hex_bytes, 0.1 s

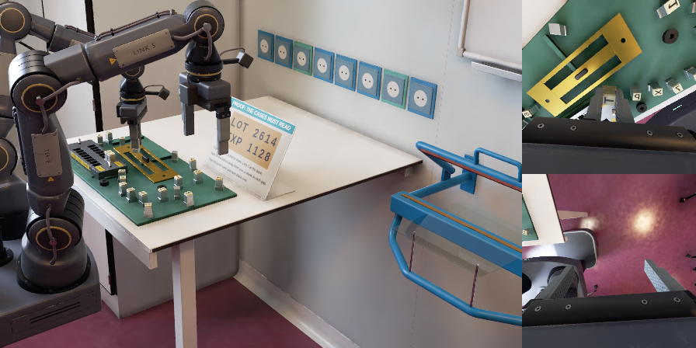R -101 481 1239, 0 100 0, 60 0 -80, 110. L -340 713 1799, 0 100 0, -9 0 -100, 17. Base. Camera 818, 1 41 91, 100 -1 0

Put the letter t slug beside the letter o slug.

8008008008008008000006D57B880080680EA26E85800800800
